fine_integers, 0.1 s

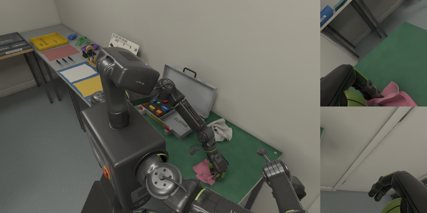R 479 -377 151, -1 0 -100, 92 -40 0, 40, tips 15 19 124, 23 75 125, 7 75 125, -10 40 66, -21 39 59. L 402 -120 18, 0 0 -100, -3 100 0, 0, tips 15 -36 124, 25 -49 125, 6 -51 126, -10 -41 57, -21 -41 52. Base. Camera -142 -480 937, 43 66 -62, 83 -56 -2
47900,-37744,15132,-26291,-17173,85,4049,1510,1922,12431,2326,7468,12499,658,7475,12518,-986,3978,6636,-2136,3878,5942,40189,-11982,1820,-534,31364,37,0,1523,-3621,12444,2499,-4930,12538,609,-5112,12579,-950,-4088,5703,-2145,-4099,5192,0,0,0

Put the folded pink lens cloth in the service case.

47921,-37741,15121,-26290,-17174,91,4084,1503,1924,12431,2324,7472,12497,658,7477,12474,-987,3979,6650,-2084,3886,5858,40137,-11542,2563,-533,31362,31,0,1870,-6863,10927,1891,-3438,11839,466,-3516,11663,-1004,-4144,5646,-2106,-4084,5188,16,20,0
